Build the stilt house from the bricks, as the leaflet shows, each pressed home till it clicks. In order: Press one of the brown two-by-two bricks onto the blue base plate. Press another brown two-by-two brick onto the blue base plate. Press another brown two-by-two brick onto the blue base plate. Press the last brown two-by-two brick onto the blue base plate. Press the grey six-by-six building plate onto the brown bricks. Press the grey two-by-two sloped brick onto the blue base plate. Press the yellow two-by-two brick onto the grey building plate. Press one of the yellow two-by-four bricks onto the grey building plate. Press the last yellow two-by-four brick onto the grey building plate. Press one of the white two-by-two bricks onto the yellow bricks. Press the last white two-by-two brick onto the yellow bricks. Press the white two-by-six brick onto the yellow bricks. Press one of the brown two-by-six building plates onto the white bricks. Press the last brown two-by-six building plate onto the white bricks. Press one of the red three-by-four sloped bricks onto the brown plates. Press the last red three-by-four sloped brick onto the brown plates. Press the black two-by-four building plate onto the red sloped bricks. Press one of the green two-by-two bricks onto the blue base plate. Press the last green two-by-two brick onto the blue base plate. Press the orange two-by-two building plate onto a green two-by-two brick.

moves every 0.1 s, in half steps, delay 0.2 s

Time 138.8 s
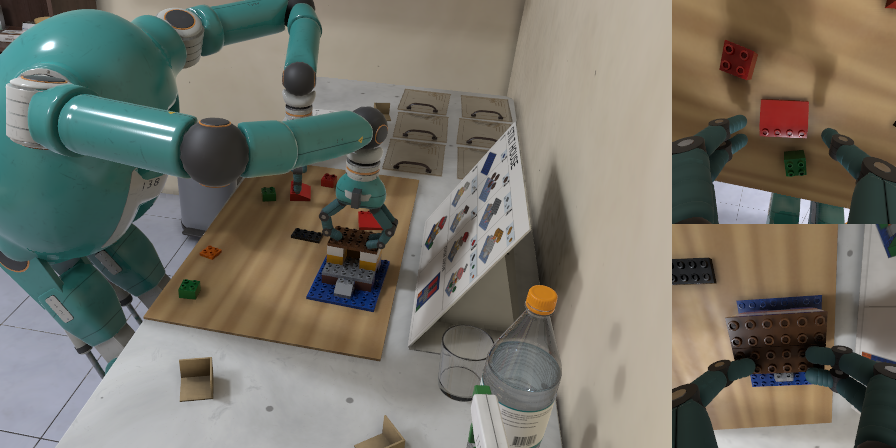C531 R517660501500600501597501475049t500463631i512528629m488528629e463592450 L484667580500600500503500400082t500551646i512452647m488451647e479590652

hold
R498524500501500508500t500506499i500497500m500497500
R498512500502500514500t500499500i500499500m500499500
R496506501502500514500t500498502i500502501m500502501
R494502501502500510500t500497502i500504503m500504503
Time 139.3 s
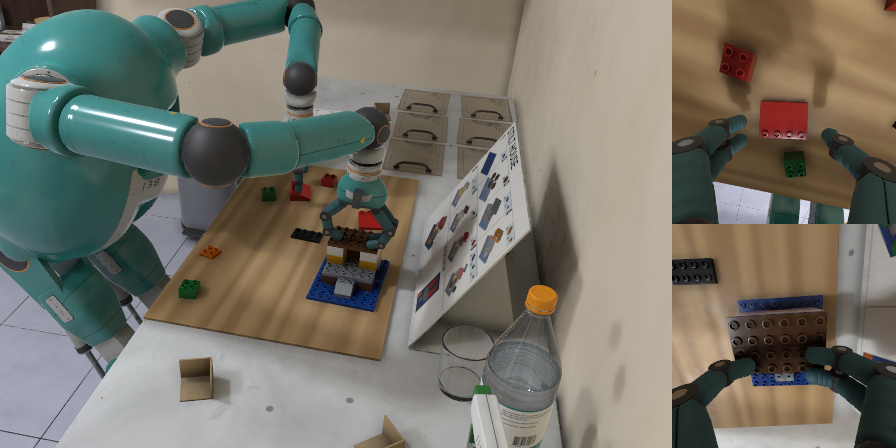C531 R517660501496600502597505475048t500462632i512527628m488528627e464593451 L485667580500600500503500400082t500551646i512452647m488451647e479590652

R492494501500500500500t500496505i500505505m500505505
R494486501499500494500t500498502
R498488500499500494500
Rt500501499i500502503m500502503
Rt500502500i500502503m500502503
